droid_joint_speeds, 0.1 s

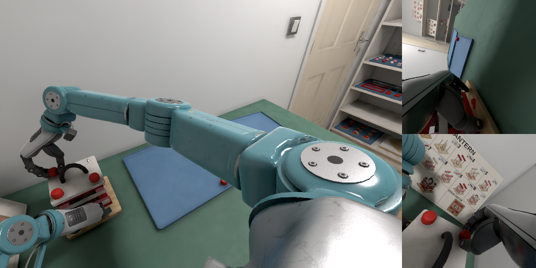R joints 85 22 -67 42 92 -64 -41, 677 -179 144, -1 0 -100, 60 80 -1, 19, tips 15 30 124, 24 63 125, 6 64 125. L joints 72 -6 -84 51 92 -38 -82, 540 -167 23, 46 -22 -86, 40 92 -2, 46, tips 10 -5 123, 13 -89 125, 6 -43 73. Torso joints 290. Base. Head -59 37. Camera 118 -74 559, 41 -68 -60, -86 -52 0

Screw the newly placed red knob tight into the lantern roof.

[0.08, 0.27, -0.44, 0.71, -0.60, 0.41, 1.75, 0.96, 0.000, 0.000, 0.000, 0.000, 0.000, 0.000, 0.000, 0.000, 0.000, 0.00, -0.01, 0.00, -0.02, 0.00, 0.00, 0.00, 0.53, 0.000, 0.000, 0.000, 0.000, 0.000, 0.000, 0.000, 0.000, 0.000, 0.000, 0.000, 0.000, 0.00, 0.00, 0.00]
